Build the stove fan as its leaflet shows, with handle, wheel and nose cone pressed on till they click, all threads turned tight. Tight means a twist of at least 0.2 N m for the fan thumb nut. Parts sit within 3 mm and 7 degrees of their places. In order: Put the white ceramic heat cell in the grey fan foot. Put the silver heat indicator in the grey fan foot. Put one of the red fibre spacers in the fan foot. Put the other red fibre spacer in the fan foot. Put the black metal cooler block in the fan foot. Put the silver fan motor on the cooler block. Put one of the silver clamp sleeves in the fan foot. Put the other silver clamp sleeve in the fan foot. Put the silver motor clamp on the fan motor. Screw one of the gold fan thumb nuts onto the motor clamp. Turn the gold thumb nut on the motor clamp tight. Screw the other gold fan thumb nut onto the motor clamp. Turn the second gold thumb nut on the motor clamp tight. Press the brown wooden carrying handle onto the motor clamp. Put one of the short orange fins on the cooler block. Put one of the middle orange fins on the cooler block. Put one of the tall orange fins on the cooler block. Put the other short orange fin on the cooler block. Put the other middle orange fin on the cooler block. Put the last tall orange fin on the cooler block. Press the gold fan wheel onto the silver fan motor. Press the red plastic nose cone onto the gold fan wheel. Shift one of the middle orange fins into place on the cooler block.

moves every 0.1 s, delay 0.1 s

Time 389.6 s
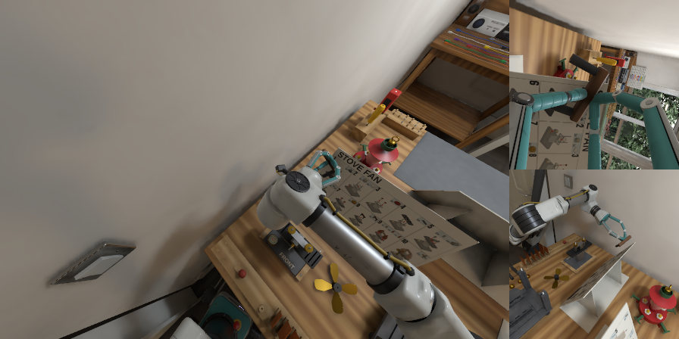C562 R566623320569537563548412499007t500482699i504504698m495503698e576588210

R498500500e499495501
Re498493500
Re498492500
Re497491499
Re497490499
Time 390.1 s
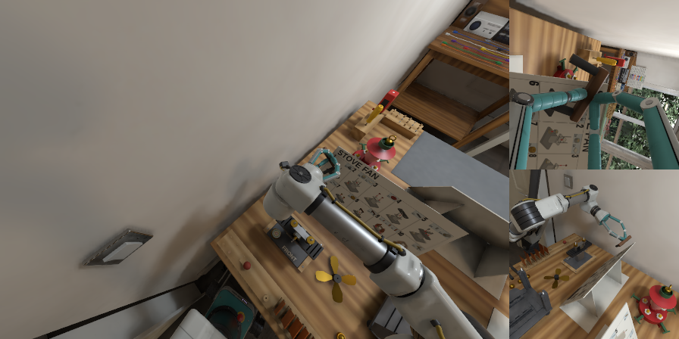C562 R571631328569537563548412499007t500482699i504504698m495503698e580592217

Re496488499
Re496487499
Re495486499
Re495487500
Re495487500
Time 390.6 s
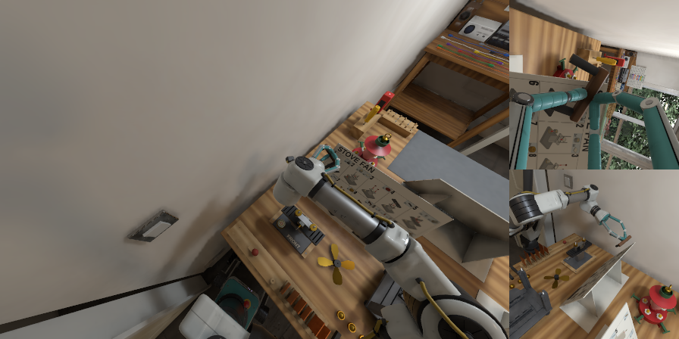C562 R579643341569537563548412499007t500482699i504504698m495503698e586597229

Re495487500
Re495487500
Re495487500
Re495487500
Rt500523492i494483494e494487501
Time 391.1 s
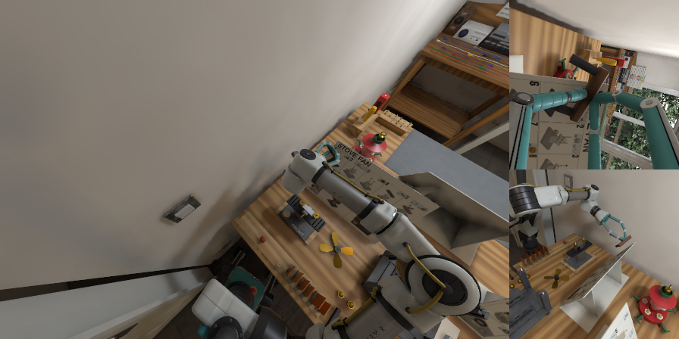C562 R589657356569537563548412499007t500482699i504504698m495503698e593605244

Re494487501
Re494487501
Re495488501
R498498499e495488501
Re495489502
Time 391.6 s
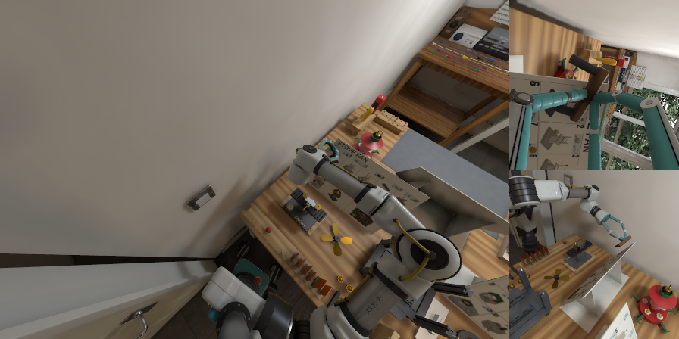C562 R596668366569537563548412499007t500482699i504504698m495504698e597610254

Re495488502
Re495488502
Re494488503
R498499500e495490503
Re497492502
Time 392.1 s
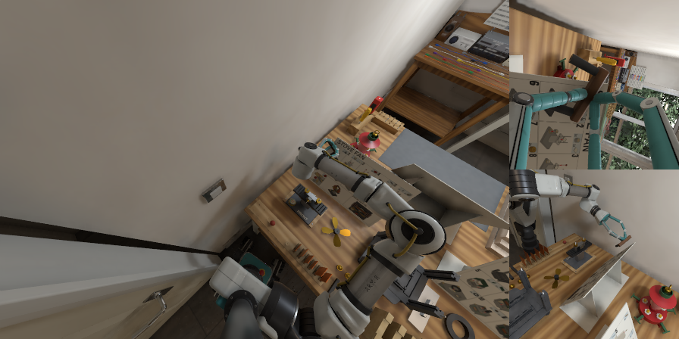C562 R602679376569537563548412499007t500482699i504504698m495504698e601615265

hold
R498498499e499496501
Re499496500
hold
R498497499
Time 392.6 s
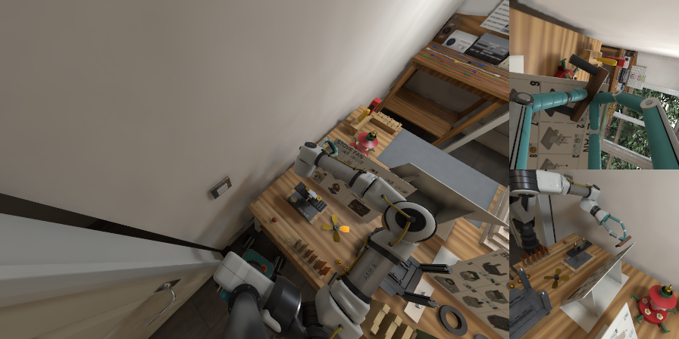C562 R605685381569537563548412499007t500482699i504504698m495504698e603619270

hold
hold
hold
hold
hold
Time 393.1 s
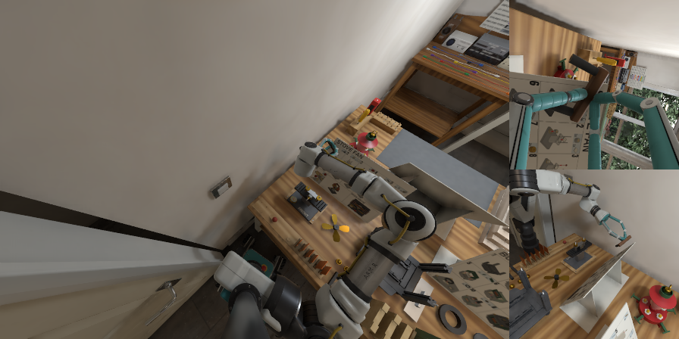C562 R605685381569537563548412499007t500482699i504504698m495504698e603619270

hold
B494498501
B483494503
B470490505
R499496496 B460487506
B451484507
